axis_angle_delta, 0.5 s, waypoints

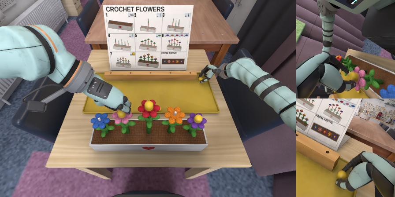R 691 -272 748, -1 42 -91, 100 1 0, 10, tips 13 23 104, 13 55 105, 5 36 62. L 386 70 951, 21 -12 -97, 32 95 -5, 12, tips 13 -22 104, 13 -57 106, 6 -37 58. Base. Head 0 40. Camera 206 0 1253, 58 0 -81, 0 -100 0

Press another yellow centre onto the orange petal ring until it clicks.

right position: -3.0 1.3 4.8; rotation: -0.01 0.00 1.00 5.6; gripper: 0.0; thumb: 0.0 0.7 -0.1; index: 0.0 -0.8 -0.2; middle: 0.0 0.0 -0.5
left position: 6.8 0.3 2.2; rotation: 0.32 0.53 0.78 4.7; gripper: 2.5; thumb: 0.0 0.8 0.0; index: 0.0 -0.9 0.0; middle: -0.1 0.0 0.3
